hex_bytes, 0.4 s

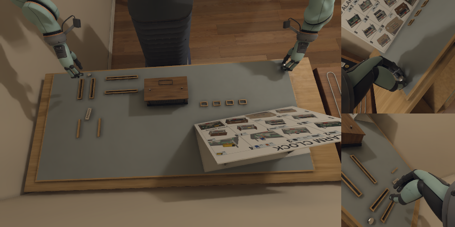R -379 544 328, 0 100 1, 14 1 -99, 16, tips 13 25 105, 18 54 105, 3 54 105. L 478 660 399, 0 100 0, 13 0 99, 15, tips 13 -25 104, 20 -52 106, 6 -53 105. Base. Camera 682, -5 96 26, 100 5 0

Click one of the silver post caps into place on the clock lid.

800800800800800800CCC800800800800800800800800800800800800800800800FFF8027EA7F68038337F98008147F7800800800
